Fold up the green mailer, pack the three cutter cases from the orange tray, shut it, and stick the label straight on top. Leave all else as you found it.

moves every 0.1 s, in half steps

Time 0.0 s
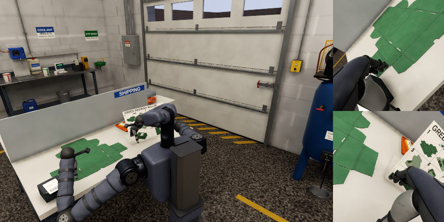C523 R436705593500600500446500584096t515488623i521606624m504606625r487607622l472604602e524681593 L359707498500600500554500416096t515512623i521394624m504394625r487393622l472396602e387708417

hold
B498500496
B494500485
B487500469
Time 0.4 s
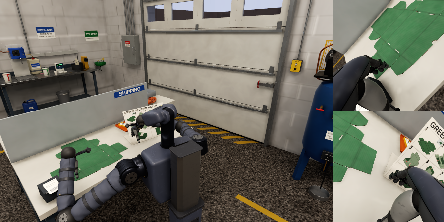C523 R438706593500600500448500585096t515488623i521606624m504606625r487607622l472604602e527681591 L360707500500600500552500415096t515512623i521394624m504394625r487393622l472396602e387708418

R506498500 L504498500 B481501455
B476501443
L504496502 B473502436
B471502431
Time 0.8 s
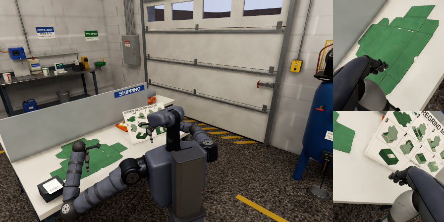C523 R470705594500600500465500594096t515488623i521606624m504606625r487607622l472604602e552681578 L374707518500600500535500406096t515512623i521394624m504394625r487393622l472396602e385708430

L500500500 B470502430
B470502432
B472502435
B476501443
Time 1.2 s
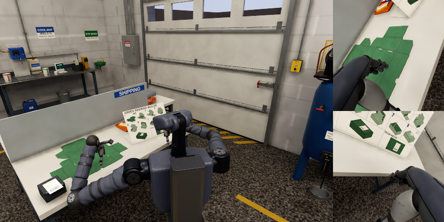C523 R499705589500600500483500598096t515488623i521606624m504606625r487607622l472604602e580681555 L391707532500600500517500402096t515512623i521394624m504394625r487393622l472396602e385707446

B481501455
L498502500 B486501468
L496502500 B492500482
R498500500
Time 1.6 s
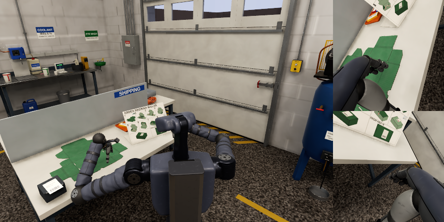C523 R514705584500600500493500600096t515488623i521606624m504606625r487607622l472604602e592681541 L401707538500600500507500400096t515512623i521394624m504394625r487393622l472396602e387708453

R496500502 L498500500
L498502500
hold
hold
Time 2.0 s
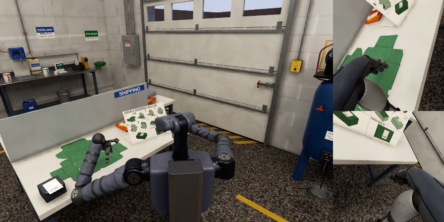C523 R514705584500600500493500600096t515488623i521606624m504606625r487607622l472604602e591681542 L401707537500600500507500400096t515512623i521394624m504394625r487393622l472396602e387708453

hold
hold
hold
hold
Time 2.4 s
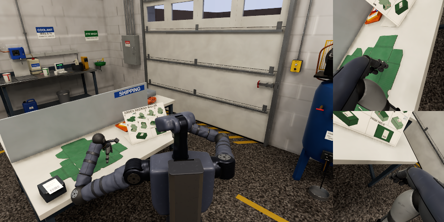C523 R514705584500600500493500600096t515488623i521606624m504606625r487607622l472604602e591681542 L401707538500600500507500400096t515512623i521394624m504394625r487393622l472396602e387708453

R498500496498500504500
R492504494495498508500e508498499
R489506489493498510500e508496499
R487504485491498513500e508494499
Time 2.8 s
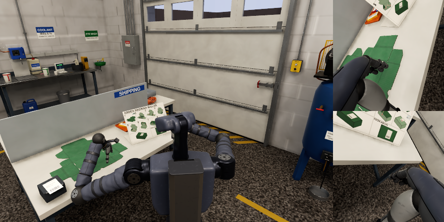C523 R512706582494600496492504600096t515488623i521606624m504606625r487607622l472604602e592681541 L401707538500600500507500400096t515512623i521394624m504394625r487393622l472396602e387708453

R483504481489496517500e514496497
R479506477485496521500e514496497
R478506471480498525500e518498495
R474502466478498529500e518494495
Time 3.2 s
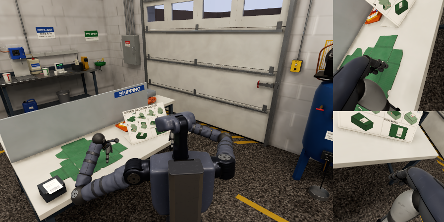C523 R506707576478596483488514598096t515488623i521606624m504606625r487607622l472604602e596680541 L401707538500600500507500400096t515512623i521394624m504394625r487393622l472396602e387708453

R472498462474500532500e524492494
R471492456470502534500e524490494
R471484452466504538500e527492492
R471476450461506542500e529494490
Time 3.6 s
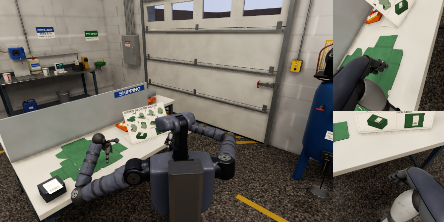C523 R499704565453580463483534593096t515488623i521606624m504606625r487607622l472604602e601678539 L401707538500600500507500400096t515512623i521394624m504394625r487393622l472396602e387708453

R473468450457510543500e533490488
R475458452453512545500e531488488
R477446456447516547500e533490486
R482434463443520548500e535488484
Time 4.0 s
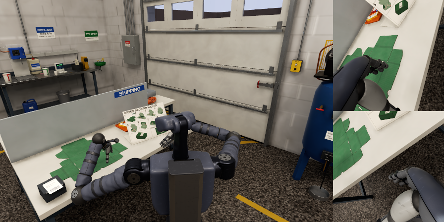C523 R492692554426541446477559577096t515488623i521606624m504606625r487607622l472604602e608676536 L401707538500600500507500400096t515512623i521394624m504394625r487393622l472396602e387708453

R490426473437524548500e537490482
R497418488433528550500e537494480
R506414504429532550500e537494478
R517414523425534549500e540492476
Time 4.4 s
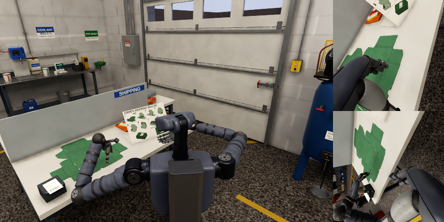C523 R491672554410483459464581546096t515488623i521606624m504606625r487607622l472604602e616673532 L401707538500600500507500400096t515512623i521394624m504394625r487393622l472396602e387708453

R528420540423538549500e538490476
R539426555419540549500e538494474
R548430565417540549500e536496476
R556436572417538549500e529496478
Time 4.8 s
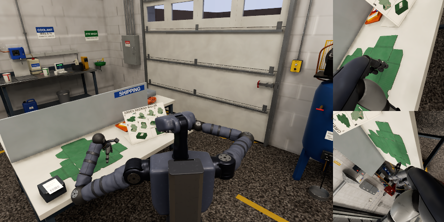C523 R501654568420441512442581509096t515488623i521606624m504606625r487607622l472604602e624671527 L401707538500600500507500400096t515512623i521394624m504394625r487393622l472396602e387708453

R561444574417534551500e523498479 Le500500498
R565454574417532551500
R570474573417532547500
R572492567417530547500
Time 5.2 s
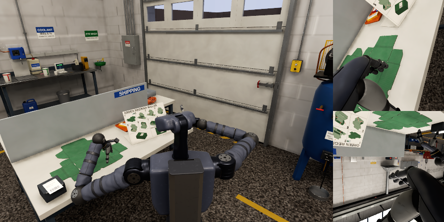C523 R517646587453443567415550484096t515488623i521606624m504606625r487607622l472604602e629670522 L401707538500600500507500400096t515512623i521394624m504394625r487393622l472396602e387708453

R574510559417530545500
R573526549417528543500e517504481
R570538537419528541500e517508483 Le498500500
R564550526421528539500
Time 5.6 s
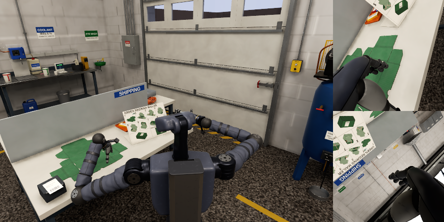C523 R534654598484486598401509485096t515488623i521606624m504606625r487607622l472604602e634670518 L401707538500600500507500400096t515512623i521394624m504394625r487393622l472396602e387708453

R557554512423526537500
R552560497426524533500
R545556485428524531500
R542540475432524534500e511498485
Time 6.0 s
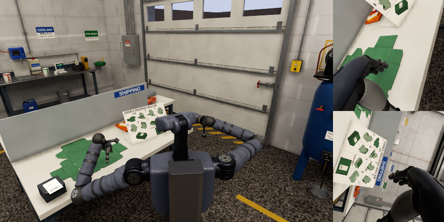C523 R545669597499539592402480508096t515488623i521606624m504606625r487607622l472604602e637669514 L401707538500600500507500400096t515512623i521394624m504394625r487393622l472396602e387708453

R534522464436524536500e511498485
R529510456438524536500e513492483
R523500451442522536500e511492485
R519498449446520533500
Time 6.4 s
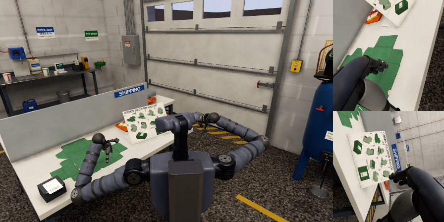C523 R552672586497576565414465537096t515488623i521606624m504606625r487607622l472604602e640668510 L401707538500600500507500400096t515512623i521394624m504394625r487393622l472396602e387708453

R515498447450518527500
R513496449456516523500
R509496450461514520500
R507496454465512516500
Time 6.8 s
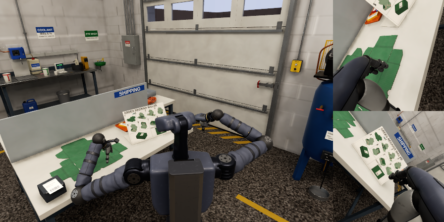C523 R554672575490591541425466556096t515488623i521606624m504606625r487607622l472604602e642667507 L401707538500600500507500400096t515512623i521394624m504394625r487393622l472396602e387708453

R507496458469510514500
R506494464475508510500
R506494470479506509500
R503496478484504507500
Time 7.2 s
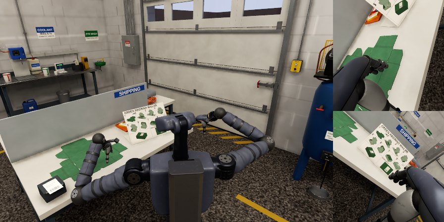C523 R555671565483596522432472568096t515488623i521606624m504606625r487607622l472604602e644666504 L401707538500600500507500400096t515512623i521394624m504394625r487393622l472396602e387708453

R501498484490502503500
R501500492494502502500
hold
R502500500500500500500
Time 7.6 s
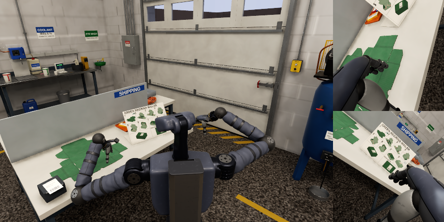C523 R555671563482597518433474570096t515488623i521606624m504606625r487607622l472604602e644665504 L401707538500600500507500400096t515512623i521394624m504394625r487393622l472396602e387708453

hold
hold
L535480510504510498500
L571460521508522499500
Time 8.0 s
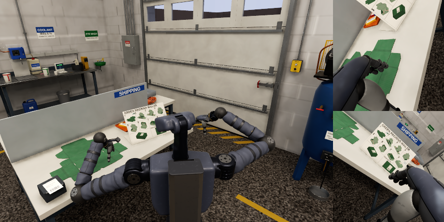C523 R555671563482597519433474569096t515488623i521606624m504606625r487607622l472604602e644665504 L406704539501600502502502400096t515512623i521394624m504394625r487393622l472396602e386707454

L583452523510526499500
R500500500 L585452523510526497500
L585452523510526495500
L583452525510526495500e489450541
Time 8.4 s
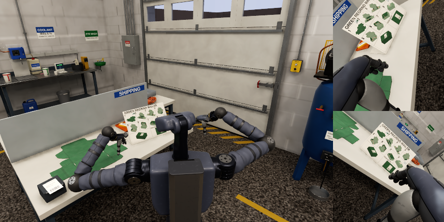C523 R555671563482597519433474569096t515488623i521606624m504606625r487607622l472604602e644665504 L424694545503600509482509402096t515512623i521394624m504394625r487393622l472396602e382694460

L583452525510526497500e502476564
L583452525510526497500
L585454525510526495500
L583454525510526495500
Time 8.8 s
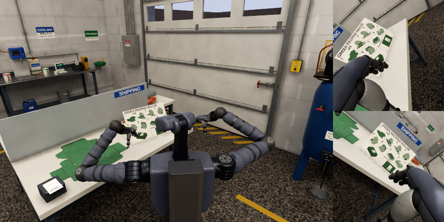C523 R555671564482597519433474569096t515488623i521606624m504606625r487607622l472604602e644665504 L443684550508599515464517408096t515512623i521394624m504394625r487393622l472396602e385692477

L583454525510526497500
L583452525510526497500
L583452523510526497500
L575458521508524497500
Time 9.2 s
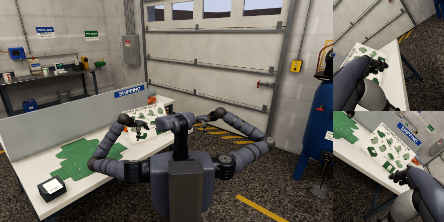C523 R555671564482597519433474569096t515488623i521606624m504606625r487607622l472604602e644665504 L461673556513597520447524419096t515512623i521394624m504394625r487393622l472396602e394692497

L545474513506516498500
L516490505
hold
hold
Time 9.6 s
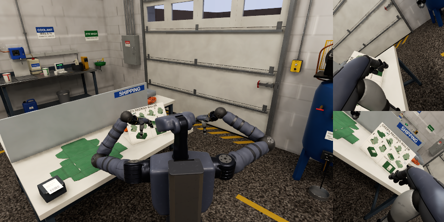C523 R555671563482597519433474569096t515488623i521606624m504606625r487607622l472604602e644665504 L465671557515597521443526422096t515512623i521394624m504394625r487393622l472396602e398690503

hold
hold
R502504500e498512504 L500506500
R500518500e498524504 L498518498e500520500
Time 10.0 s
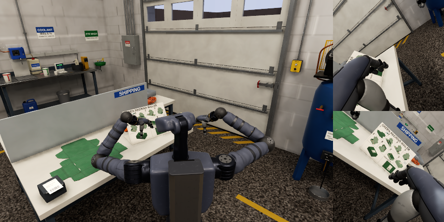C523 R555671563482597519433474569096t515488623i521606624m504606625r487607622l472604602e644666504 L465671557515597521443526422096t515512623i521394624m504394625r487393622l472396602e398691503

R500534500e500534502 L498534500e502536500
R500544500e502538498 L500546500e500544496
R500546500e502538496 L502546500e498542494
R500538500e500534498 L500536500e498534498
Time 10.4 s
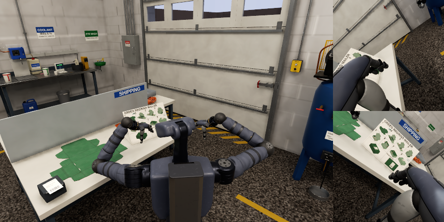C523 R555682564482597519433474569096t515488623i521606624m504606625r487607622l472604602e644674504 L465681557515597521443526422096t515512623i521394624m504394625r487393622l472396602e398700502

R500528500e498532502 L500528500e500530504
R500516500e496526504 L500516500e501522508
L500504500
R500498498
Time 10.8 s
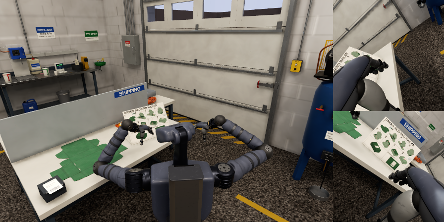C523 R555684564482597519433474569096t515488623i521606624m504606625r487607622l472604602e644680504 L465684557515597521443526422096t515512623i521394624m504394625r487393622l472396602e398704503

hold
hold
hold
B500500504
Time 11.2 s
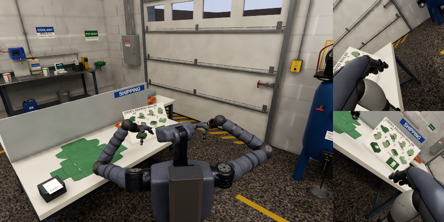C523 R555684563482597519433474569096t515488623i521606624m504606625r487607622l472604602e644679504 L465684557515597521443526422096t515512623i521394624m504394625r487393622l472396602e398704503

R500500500 B500500511
B500500515
B500500510
B502500509
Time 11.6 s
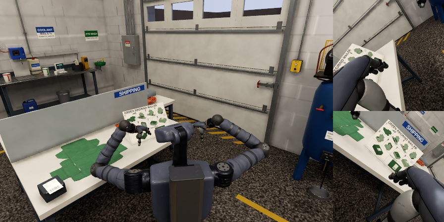C523 R551684565481597518431474567096t515488623i521606624m504606625r487607622l472604602e642679508 L461684555514597521446526420096t515512623i521394624m504394625r487393622l472396602e396704499

B506500516
B510500530
R496502504 L496502502 B514501542
L494502500 B518501553
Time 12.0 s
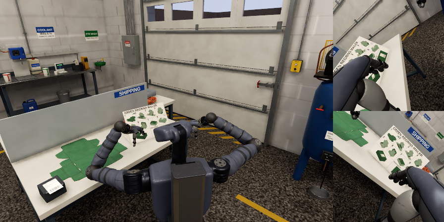C523 R541684571480597517426474561096t515488623i521606624m504606625r487607622l472604602e635679522 L452684554512597522452526416096t515512623i521394624m504394625r487393622l472396602e391704493

R496500500 B520501561
R498500500 B522501567
B524502573
L498500498 B526502577
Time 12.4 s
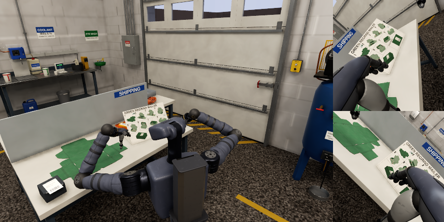C523 R508684583477597511413474543096t515488623i521606624m504606625r487607622l472604602e615679553 L425684547507597525473526407096t515512623i521394624m504394625r487393622l472396602e381704476

R496500500 B526502578
B525502576
L500500498500498500500 B524502573
B523502567
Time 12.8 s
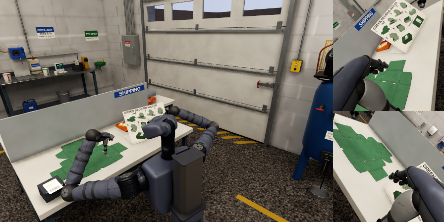C523 R473684587475597506406474522096t515488623i521606624m504606625r487607622l472604602e584679583 L401684533501597526495526403096t515512623i521394624m504394625r487393622l472396602e374704454

L500500500500500500500 B521501560
B517501550
B514501541
R504498500 L504498500 B510501530
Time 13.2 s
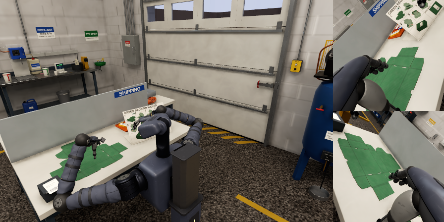C523 R450684586474597502404474508096t515488623i521606624m504606625r487607622l472604602e558679599 L387684522498597526509526404096t515512623i521394624m504394625r487393622l472396602e372704438

R504498500 B506501517
R506500502 L504498502
R506500500
hold
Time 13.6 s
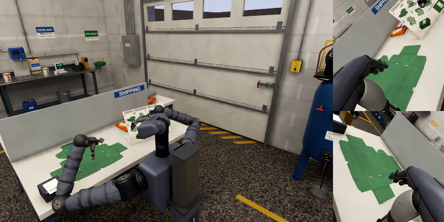C523 R448684586474597502404474506096t515488623i521606624m504606625r487607622l472604602e554679602 L386684521497597526511526404096t515512623i521394624m504394625r487393622l472396602e372704436

hold
hold
Rt501501500i500501500 B500500500
Rt524515503i501509496m500505499r500501500
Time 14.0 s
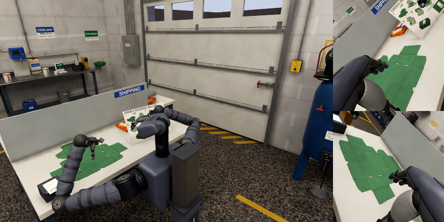C523 R448684586474597502404474506096t517489623i521606624m504607625r487607622l472604602e554680602 L386684521497597526511526404096t515512623i521394624m504394625r487393622l472396602e372704436

Rt552545494i503520490m500517497r499510496l499503498
Rt557573475i505535476m500530490r498521491l496505496
Rt527587457i505531475m500536481r496525487l491512490
Rt492572459i503516484m500527482r496525482l489518483
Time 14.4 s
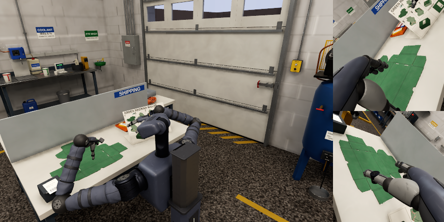C523 R448684586474597502404474506053t579574592i526641600m504644611r484631610l466611598e554680602 L386684521497597526511526404096t515512623i521394624m504394625r487393622l472396602e372704436

Rt480541475i501505494
Rt483517491i500501498m501506494r499510490l496507492
Rt490506498i500501499l499503496
Lt501500500i500499500
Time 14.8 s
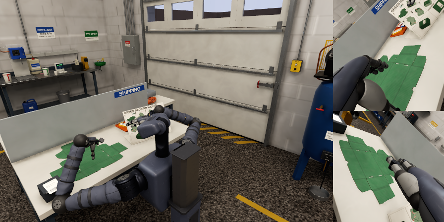C523 R448684586474597502404474506031t557603576i527643597m505653602r483645598l461621588e554679602 L386684521497597526511526404096t515512623i521394624m504394625r487393622l472396602e372704436

Rt497502499 Lt524485503i501491496m500495499r500499500
Lt552455494i503480490m500483497r499490497l499497498
Lt557427475i505465476m500470490r498479491l496495496
Rt501500499 Lt527413457i505469475m500463481r496475486l491488490
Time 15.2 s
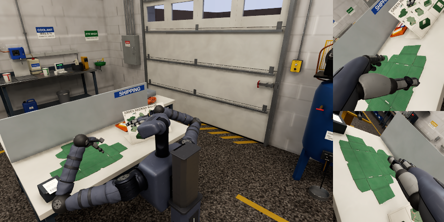C523 R448684586474597502404474506030t556604575i527643597m505653602r483645598l461621588e554679602 L386684521497597525511526404073t576456610i525367608m504369619r486377616l470394601e372704436

Lt492428459i503484484m500473482r496475482l489482483
Rt500500499 Li501495494r497485487
Rt499500500 Lt483483491i500499498m501495494r499491490l496493492
Lt490494498i500499499l499497496
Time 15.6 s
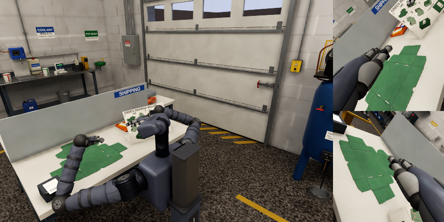C523 R448684586474597502404474506030t555604574i527643597m505653602r483645598l461621587e554680602 L386684521497597526511526404031t560399576i527357597m504348603r483357599l461379588e372704436

Lt494497499m500498498e499494492
Lt497498499e498476472
Lt499499499e497460456
Le499452450
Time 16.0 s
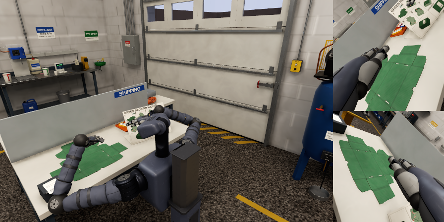C523 R448685586474597502404474506030t555604574i527643597m505653602r483645598l461622587e554680602 L386684521497597525511526404030t556396575i527357597m504346601r483355597l461379588e372699431

Le503450454
Le505452460
Le505458460
Le506458468
